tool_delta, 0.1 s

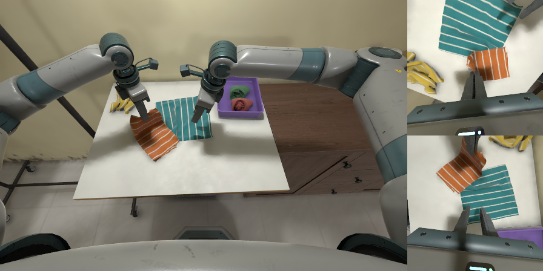R -27 513 433, -29 95 11, 20 -5 98, 30. L -222 522 435, 0 100 0, 61 0 -79, 3. Base. Head 0 56. Camera 1446, 0 83 56, 100 0 0

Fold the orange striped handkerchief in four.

R503534500500498492500 L500527497500500499503 B500500500 E501499
